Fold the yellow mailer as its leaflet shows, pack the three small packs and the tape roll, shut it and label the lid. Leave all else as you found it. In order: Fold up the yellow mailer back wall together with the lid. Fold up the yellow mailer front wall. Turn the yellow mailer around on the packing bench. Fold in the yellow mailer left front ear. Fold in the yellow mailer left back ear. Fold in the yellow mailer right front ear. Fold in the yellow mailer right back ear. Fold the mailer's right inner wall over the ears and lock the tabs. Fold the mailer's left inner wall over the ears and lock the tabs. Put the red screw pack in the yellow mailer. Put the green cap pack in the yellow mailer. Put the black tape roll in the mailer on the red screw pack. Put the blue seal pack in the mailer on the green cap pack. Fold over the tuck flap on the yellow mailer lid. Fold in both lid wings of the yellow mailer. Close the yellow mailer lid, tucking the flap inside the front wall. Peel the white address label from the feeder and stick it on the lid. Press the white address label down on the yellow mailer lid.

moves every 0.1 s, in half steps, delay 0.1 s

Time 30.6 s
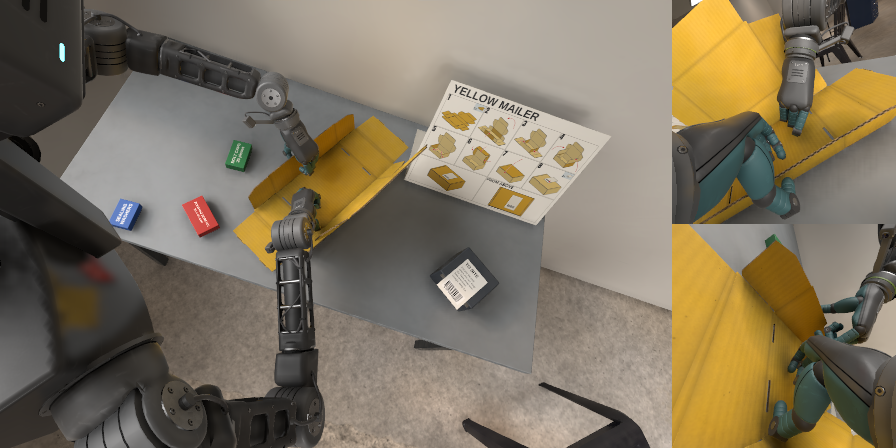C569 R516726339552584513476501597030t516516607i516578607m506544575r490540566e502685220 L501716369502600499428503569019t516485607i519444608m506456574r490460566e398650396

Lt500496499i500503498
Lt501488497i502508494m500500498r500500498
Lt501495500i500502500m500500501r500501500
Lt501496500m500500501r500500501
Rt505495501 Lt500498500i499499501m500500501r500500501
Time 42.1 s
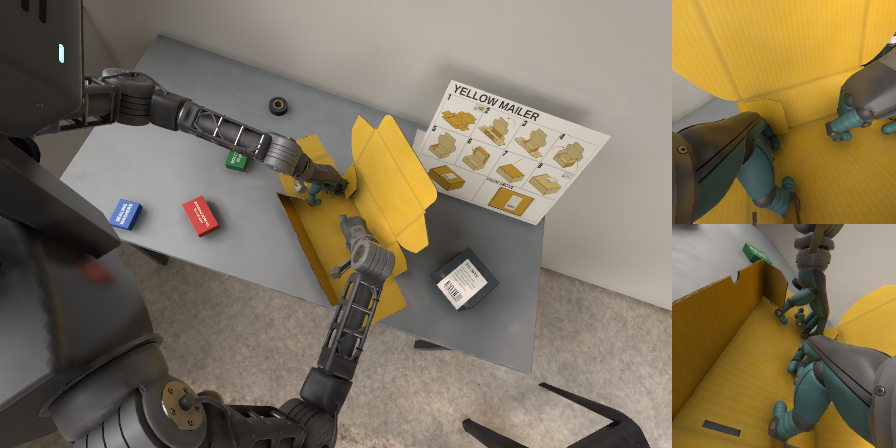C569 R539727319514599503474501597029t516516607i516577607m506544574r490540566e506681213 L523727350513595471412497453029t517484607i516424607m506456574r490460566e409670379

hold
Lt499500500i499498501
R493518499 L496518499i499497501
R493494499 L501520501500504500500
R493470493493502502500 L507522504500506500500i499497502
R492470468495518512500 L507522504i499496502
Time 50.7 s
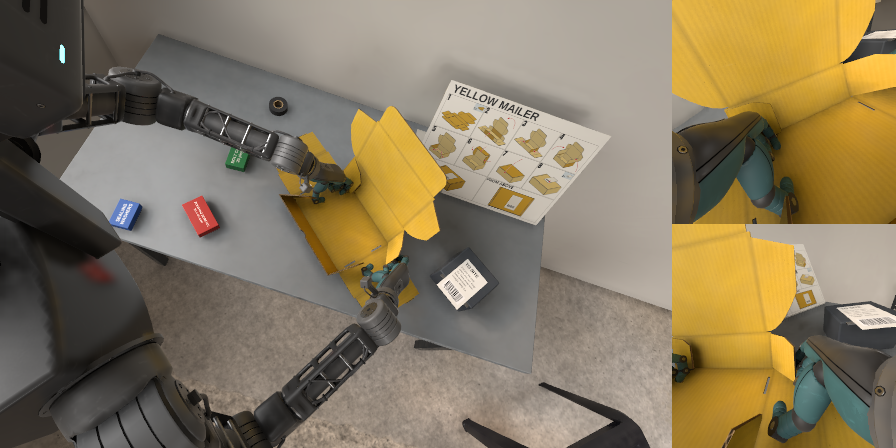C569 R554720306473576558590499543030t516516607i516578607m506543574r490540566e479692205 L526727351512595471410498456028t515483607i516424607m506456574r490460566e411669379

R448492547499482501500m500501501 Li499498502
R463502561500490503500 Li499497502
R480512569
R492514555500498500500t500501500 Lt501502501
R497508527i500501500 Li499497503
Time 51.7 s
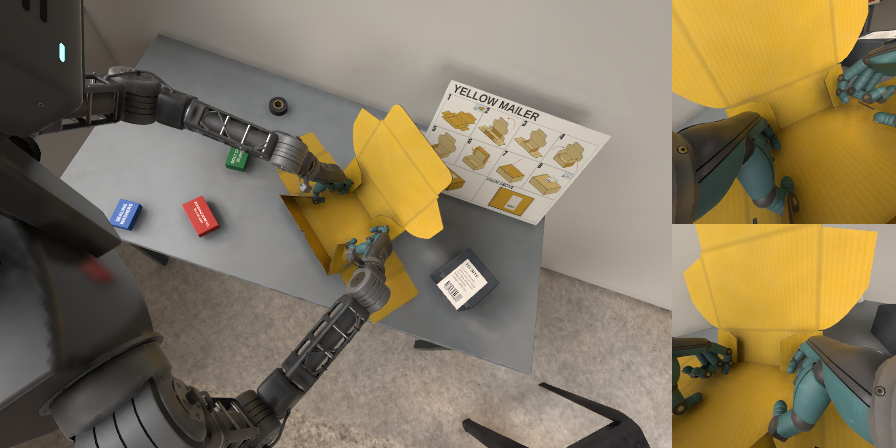C569 R546721321467576555586500551029t516517607i516577607m506544575r490540566e481693214 L526727351512595471410498456028t515483607i516424607m506456574r490460566e411669379

Ri499502500 Lt501503501
Li498494503
hold
Lt502503501
Li498493503
R498500496
Lt502504501
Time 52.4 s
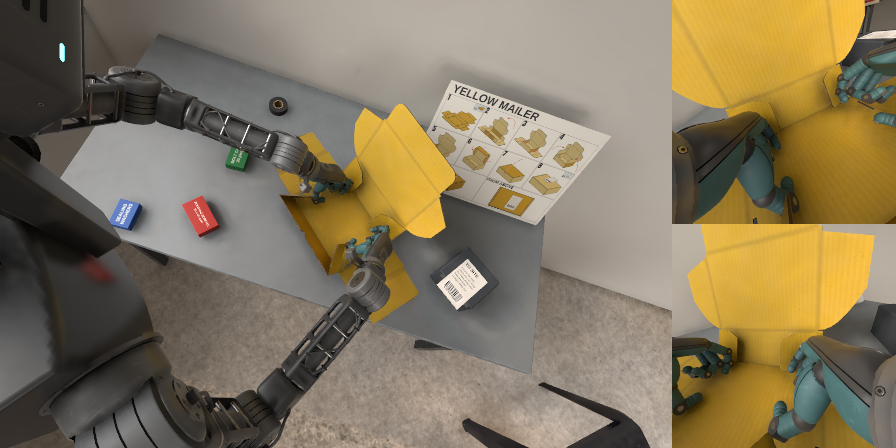C569 R546721322467576555586500551030t516516607i516578607m506544575r490540566e481693214 L526727351512595471410498456028t515483607i516424607m506456574r490460566e411669379

hold
Li497492502
R497502497i499500500
hold
R498490496 Li498492503
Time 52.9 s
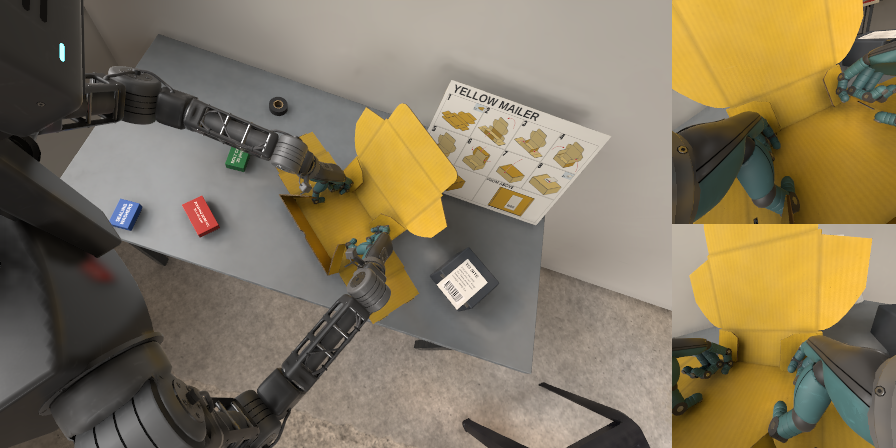C569 R546721321467576555586500551030t516516607i516578607m506544575r490540566e481693214 L526727352512595471410498456029t516483607i516423607m506456574r490460566e411669379

R501454493i500499500
R502418489 Lt502505501
R504402487
R505414480499494499500 Li497491503
R513448460491474492500e549478477
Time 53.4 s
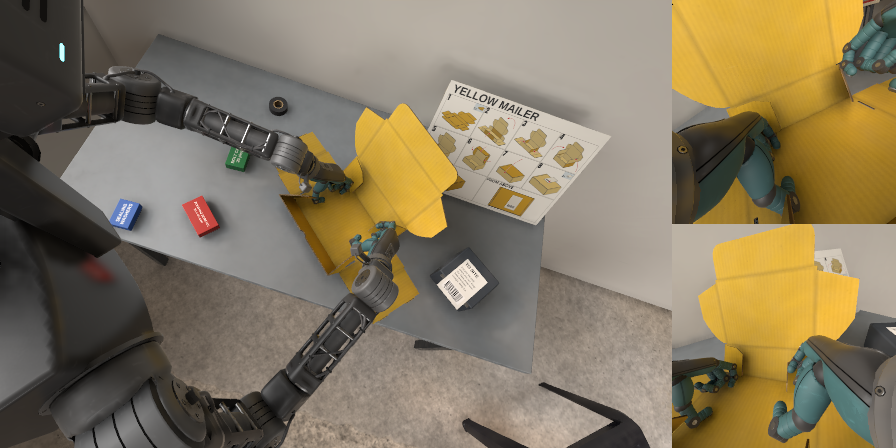C569 R547704320467577555586500551030t516516607i516577607m506544575r490540566e486692213 L526727352512595471410498456029t516483607i516423607m506456574r490460566e411669379

R519482441487456485500e559468462 Lt501505501
R520506434485448481500
R520516437486448479500
R519522441489448479500
R516526444491446478500
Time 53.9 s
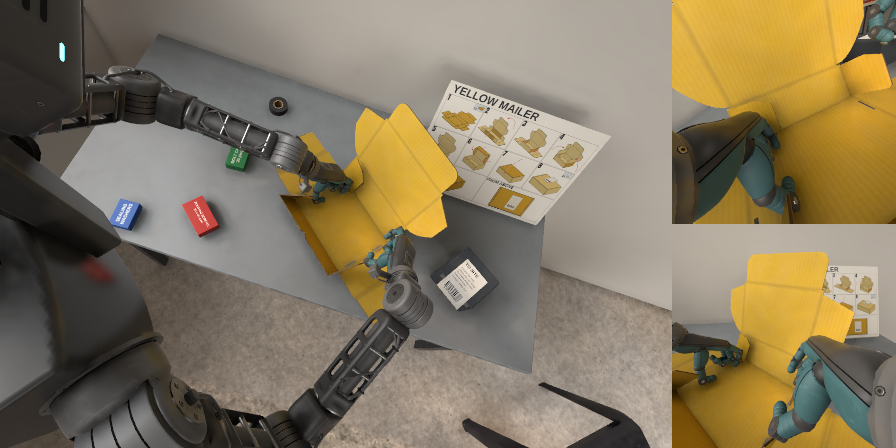C569 R552702305463587532559496581030t516516607i516577607m506544575r490540566e500683204 L526727352512595471410498456029t517483607i516422607m506456574r490460566e411669379

R516532447492446476500
R518534448495446476500 Lt500506500
R516536450498448476500
R516536450500448476500
R518538451503448476500
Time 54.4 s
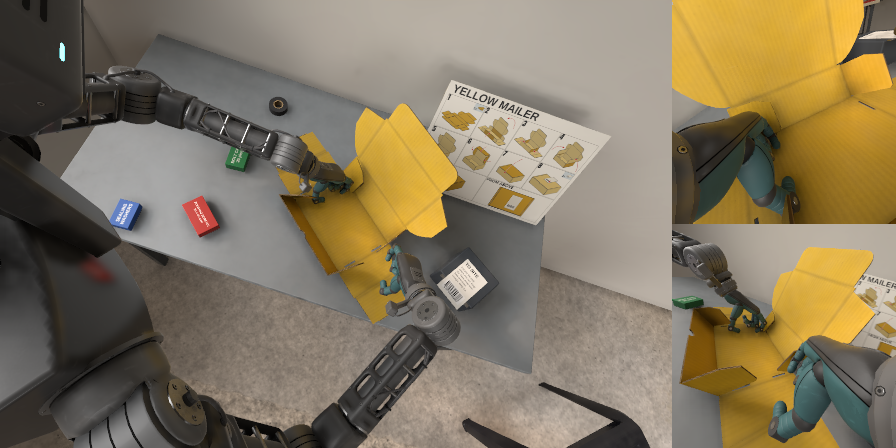C569 R558710292472595512514491599030t516516607i516577607m506544575r490540566e507677201 L526727352512595471410498456029t516484607i516422607m506456574r490460566e411669379

R519538453506446476500
R521536454508446477500
R522536455509446478500
R522534455512448478500 Lt499506500
R521530460512454481500
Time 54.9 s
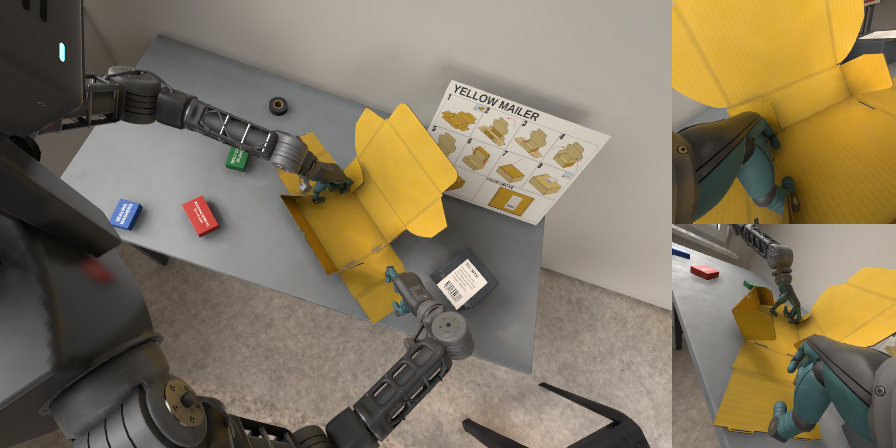C569 R564719281488599509464487592030t516516607i516577607m506544575r490540566e511674202 L526727352512595471410498456029t516484607i516422607m506456574r490460566e411669379

R510518474505472488500
R501506490501490496500
hold
hold
R496512496
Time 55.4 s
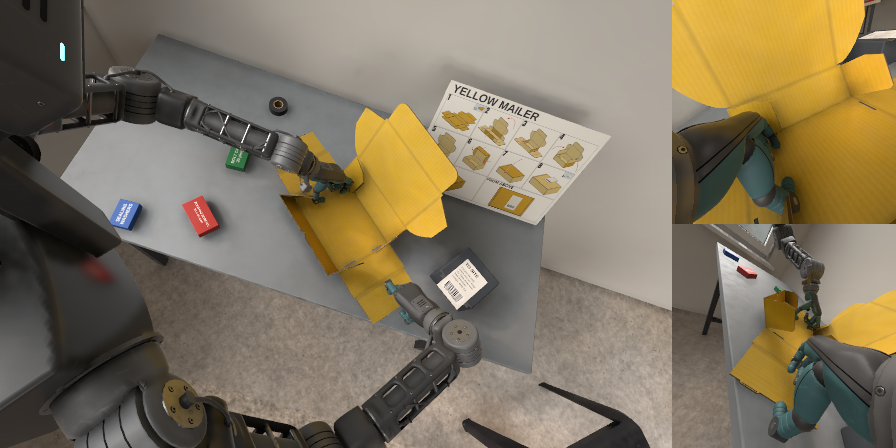C569 R567722277493599512448486584030t516516607i516577607m506544575r490540566e513673203 L526727352512595471410498456030t516484607i516422607m506456574r490460566e411669379

R496522496
R494526497
R494522497
R496514496
R496508496 Lt499506499
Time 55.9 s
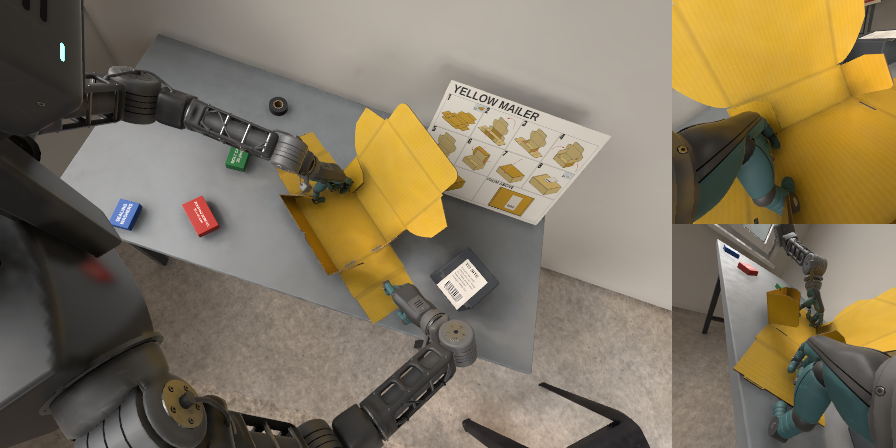C569 R567726277493599512449486585030t516516607i516577607m506544575r490540566e512674204 L526727352512595471410498456030t516484607i516422607m506456574r490460566e411669379

hold
hold
R492506500
R488504508
R485504513 Lt499505499
R484504515
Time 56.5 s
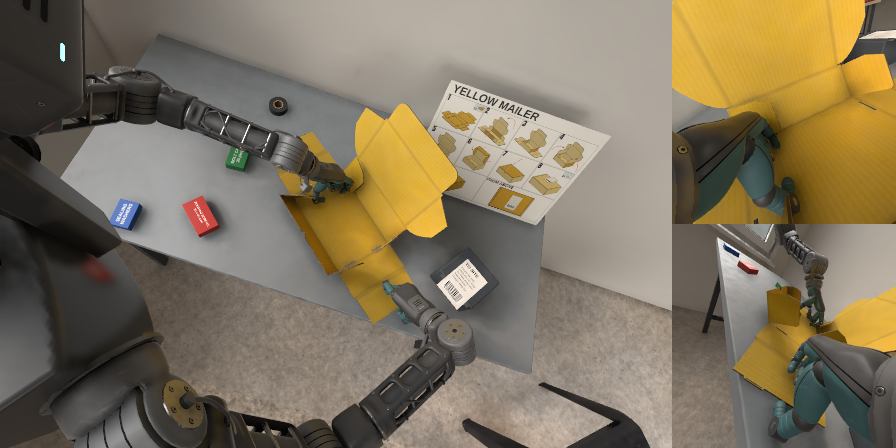C569 R566726279493599512448486585030t516516607i516577607m506544575r490540566e512674204 L526727352512595471410498456030t516484607i516422607m506456574r490460566e411669379

R488504508
R489502503 Li498491503
R490494502503500503500
R490480502506500505500t500502499
R490468505510498507500t500503499
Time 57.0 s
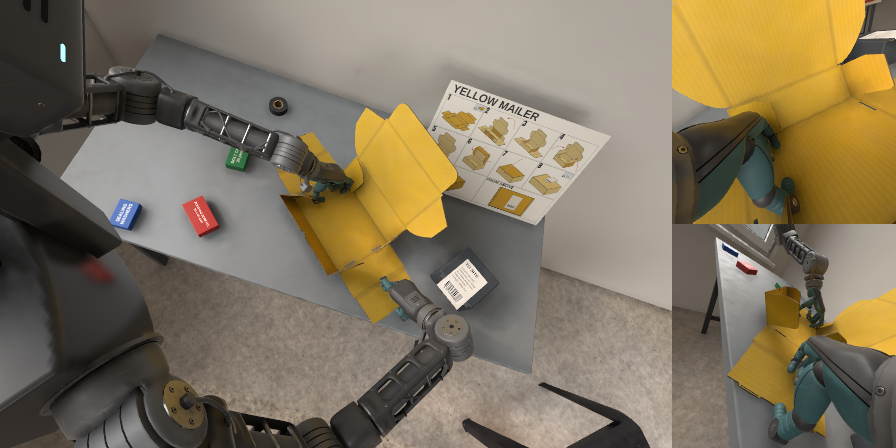C569 R565725280493599513449485585032t516514608i516577607m506544575r490540566e512674204 L526727352512595471410498456030t516484607i516422607m506456574r490460566e411669379

R488460510516498509500t500504498
R482456516520500513500t500504498
R478454523523500516500t500505498 Li498492504
R472458534523500516500 Lt500504499
R468466541522500515500
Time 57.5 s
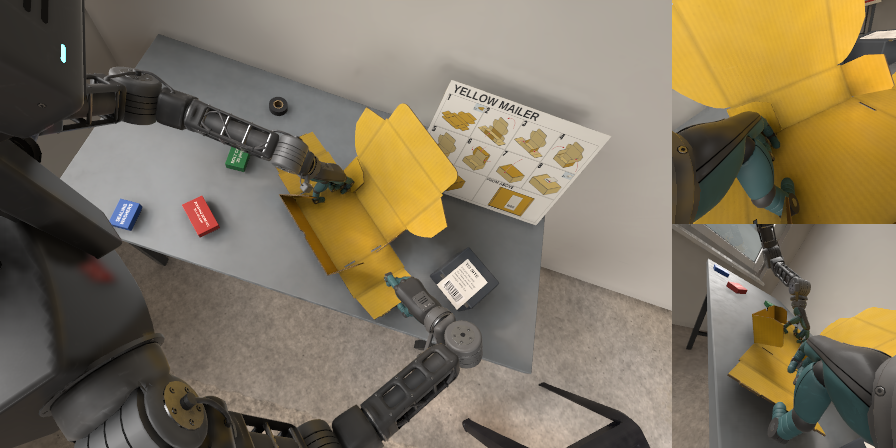C569 R563713283484595528451468581030t516516607i516577607m506544575r490540566e511675205 L526727352512595471410498456031t515485607i516421608m506456574r490460566e411669379

R459478550515498511500t499503499 Li498493503
R458488554509498505500 Lt500503499
R472494536504500504500
R488496510t499500500
Rt500499500 Lt500503499
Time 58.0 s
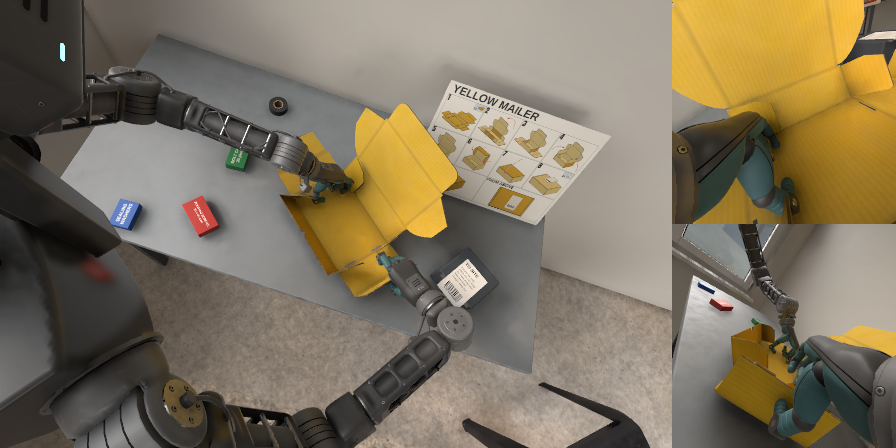C569 R556708294478591536453458577027t516518606i516577607m506544575r490540566e509678208 L526727352513595472410499456031t515484607i516421608m506456574r490460566e411669379

Li498494503
R496502496t500499500
R496486480503500503500 Lt501503499
R500472459507500504500t500499500 Li498495503
R517488434510500507500
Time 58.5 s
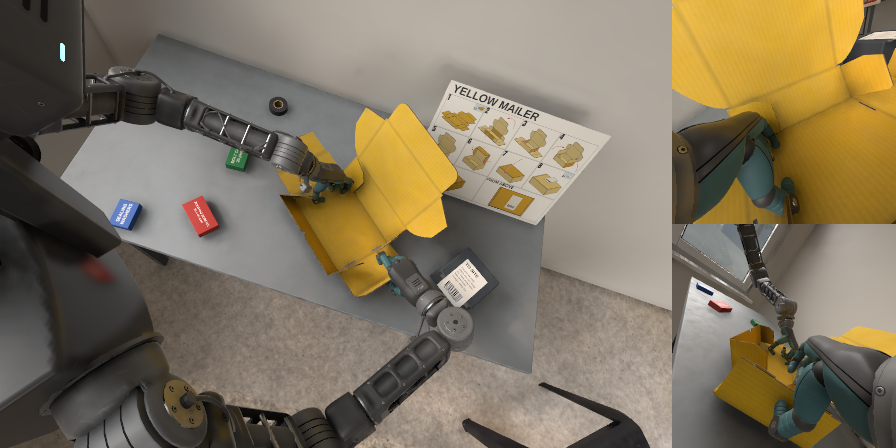C569 R556705292477590538453456577029t516517607i516577607m506544575r490540566e509677206 L526727352513595472410499456031t516484607i516421608m506456574r490460566e411669379

R536520419510500507500
R536560432509500505500 Li498496503
R520584461
R490568505496500499500
R472528539487500493500
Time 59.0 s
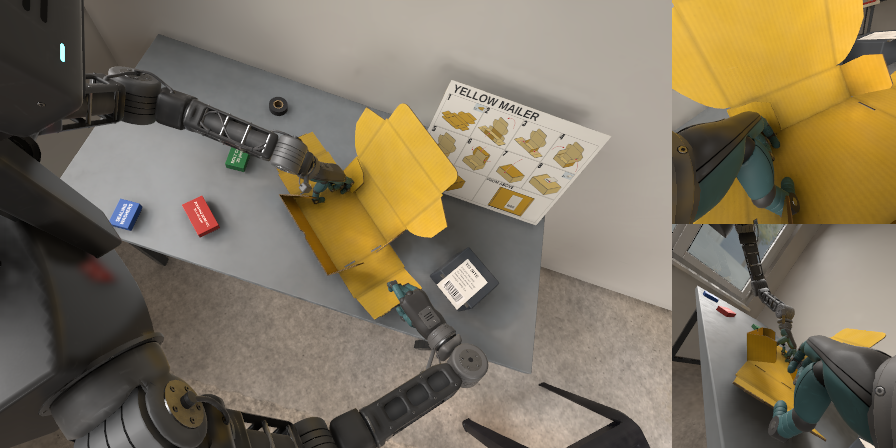C569 R563716278474586544455449573029t516516607i516577607m506544575r490540566e509677206 L526727352513595472410499456031t516484607i516421608m506456574r490460566e411669379

R464490551480500487500 Li498497503
R466468545474500484500
R478472526481500488500
R489488509 Lt501503499
hold
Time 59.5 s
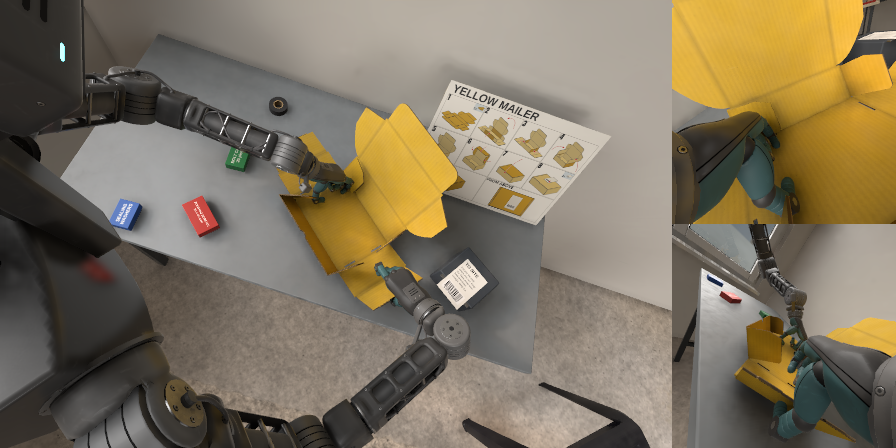C569 R557713288483594529451466580029t516516607i516577607m506544575r490540566e508677205 L526727352513595472410499456031t516484607i516421608m506456574r490460566e411669379

Li498498503
Ri500495500 Li499498503
hold
R497502497497500500500i500495500
R498502496496500499500i500495500 Lt501502499
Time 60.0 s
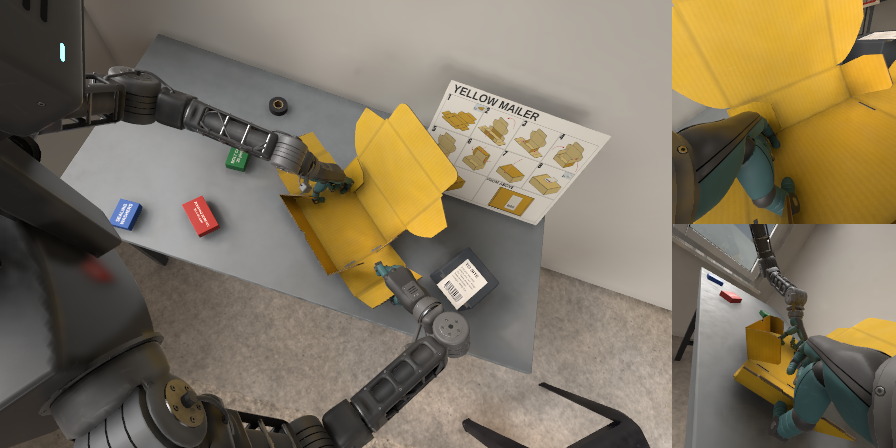C569 R557713288482594529451466580027t516516607i517573608m506544575r490540566e508677205 L526727352513595472410499456031t516484607i516421608m506456574r490460566e411669379

R498502496496500499500i500495500
R498502496497500497500i500495500 Li498499503
R498500496497500497500i500495500
R498502496496500499500i501495500
R498502496496500499500i501495500
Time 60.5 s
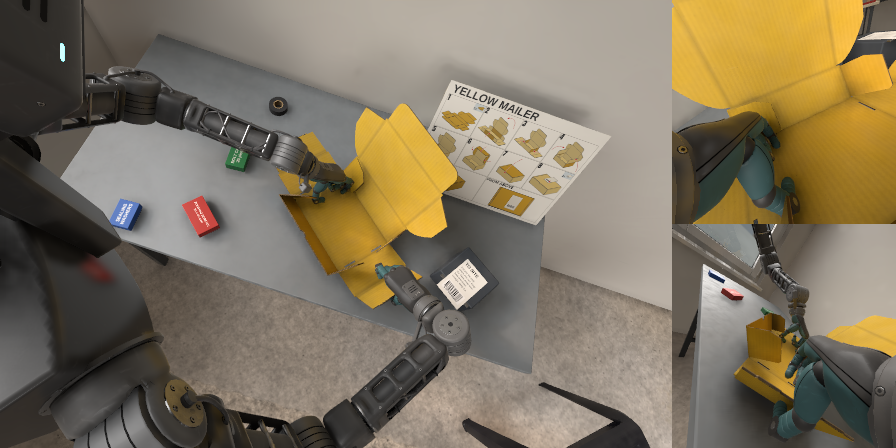C569 R557713288484595526450469581023t516516607i517565608m506544575r490540566e509677205 L526727352513595472410499456030t516484607i516421608m506456574r490460566e411669379

Ri501495500
R498500496497500497500i500495500
Ri500495500 Li499500502
R498500496496500499500i500495500
R498500496496500499500i501495500
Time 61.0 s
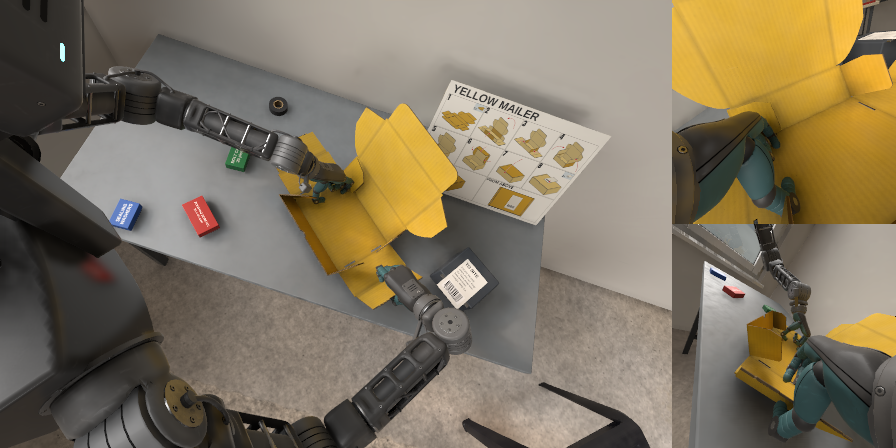C569 R558713288486596524450472582019t516516607i518558608m506544575r490540566e509676205 L526727352513595472410499456030t516484607i516421608m506456574r490460566e411669379

R498500496497500497500i501495500
R497502494497500497500i501495500
R496500496496500499500t500505499i500496497m500500499r500500499
R492480506488500495500t501514497i502491493m500500497r500500497 Li499501502
R485456516481500488500t502522494i503486488
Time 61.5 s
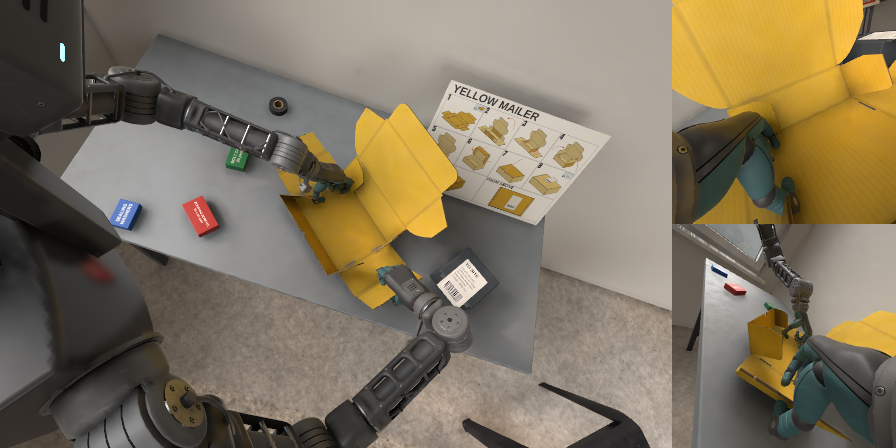C569 R558712288488598519449478583010t516521606i520549605m506544573r490540565e510675204 L526727352513595472410499456030t516484607i516421608m506456574r490460566e411669379

R477446531474500484500t502521493i503486489m500500497r500500497
R469452539470500483500t502515495i502490494m500500497r500500497
R466460545468500481500t503521490i503485491m500500497
R465468549471500481500t504521488i504483488m500500497r500500497
R461476554471500481500t503521486i504483486m500500497r500501497 Lt500502500
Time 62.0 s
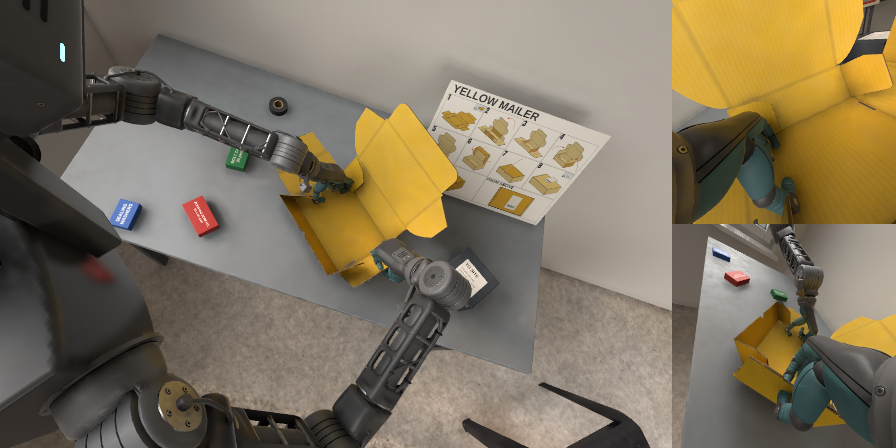C569 R552700298505600493448508585000t516532608i520546605m506544569r490541561e517671210 L526727352513595472410499456030t516484607i516421608m506456574r490460566e411669379

R463482555472500483500t504520484i505482483m500500497r500501497
R473492538483500489500 Li499502502
R486498515493500496500m500500497r500501497
hold
hold
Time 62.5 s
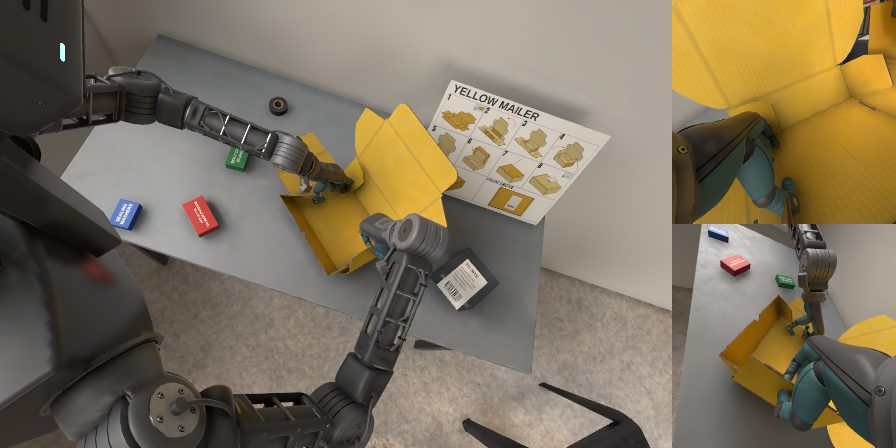C569 R547697305513597479449525583000t516533609i520546606m506545566r490543557e521670220 L526727352513595472410499456031t516485607i516422608m506456574r490460566e411669379

Rt503518488i504485487m500500498
Rt501507496i501493495m500500499
Rt500499500i500501500m500500501r500500501
Rt500497500i499503501m500499501
Rt500495499i499505501 Li499502502
Rt499487497i497520501m500498503r500499504
Rt499478501i497525501m500498504r500499505
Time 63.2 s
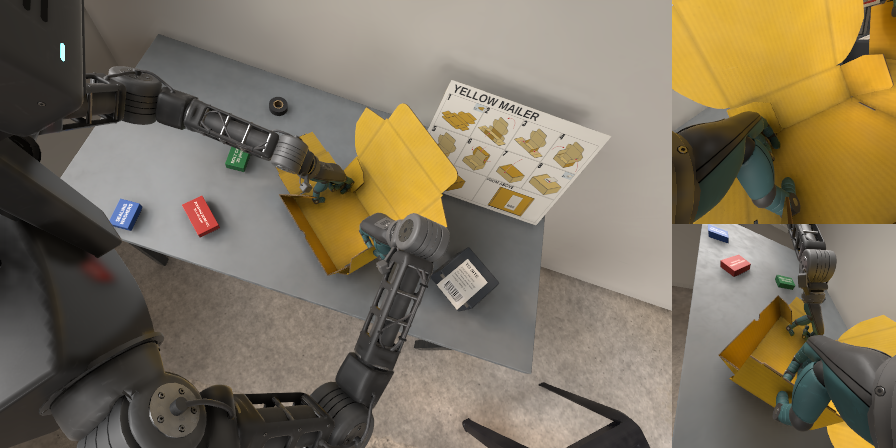C569 R547697306513597480449524583005t516528609i519550607m506545567r490543557e520670219 L526727352513595471410499456031t516485607i516422608m506456574r490460566e411669379

Rt497480503i497522501m500499505r500499505
Rt497486502i498513500m500500504r500499505
Rm500500503r500499504
Rt499498501
Rt500501502i500501500m500500501
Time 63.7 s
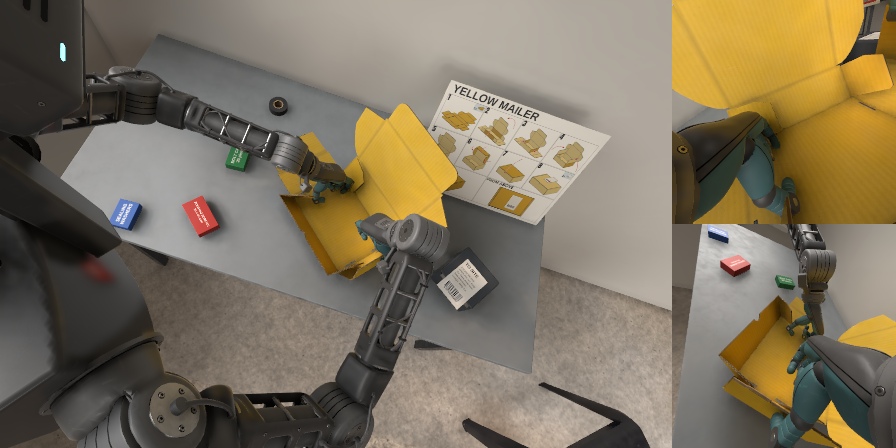C569 R547697306513597480449524583042t513504611i516577608m506543573r490541565e520670219 L526727352513595471410499456031t516485607i516422608m506456574r490460566e411669379

R496500496t500503502
Rt501504501
R496500496t501505501
Rt501505500 Li499502501
R496500499501500501500t501504500
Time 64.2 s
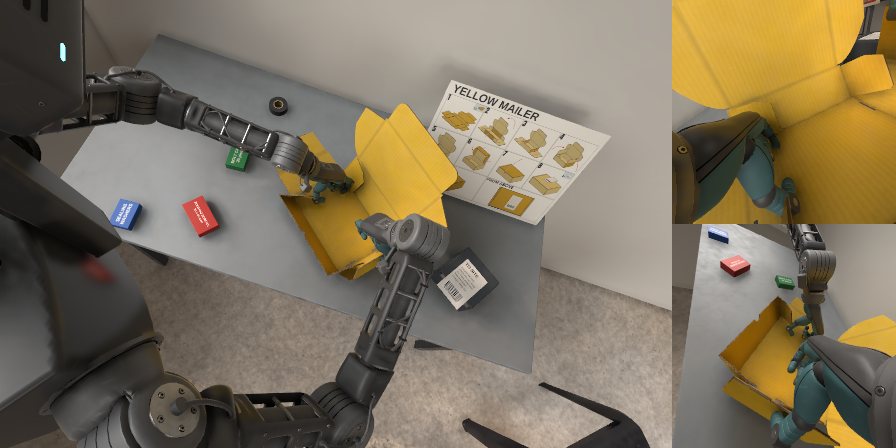C569 R547697305513597480449524583038t514507613i516577608m506543574r490541566e521670219 L526727352513595471410499456031t516485607i516422608m506456574r490460566e411669379

R493500507517500511500t501504500
R488500519536500523500
R484504526544500529500t501503500
R486504530546500529500t500503500
R486506530548500531500
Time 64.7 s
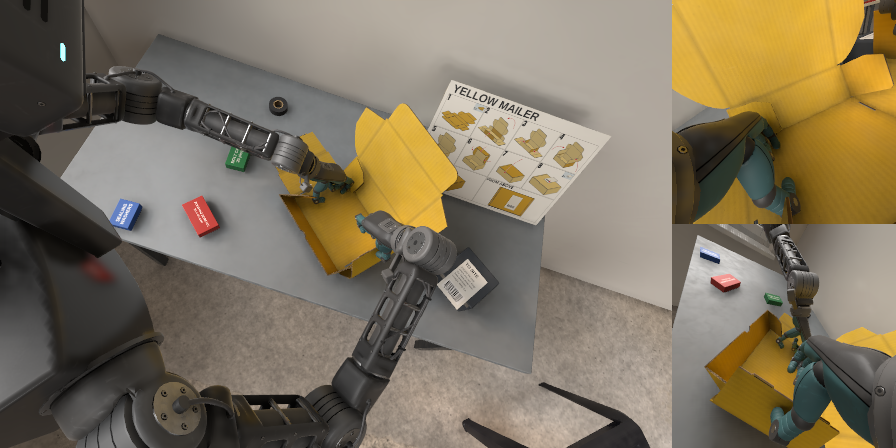C569 R545696311498600504448495585034t515511613i516577608m506543574r490541566e515675218 L526727352512595471410498456030t516485607i516422607m506456574r490460566e411669379

R488506525546500529500t498502500 Lt499501500
R508496486536500523500
R534484436525500515500t497501500
R554484400517500511500
R557494389515500511500t499500499
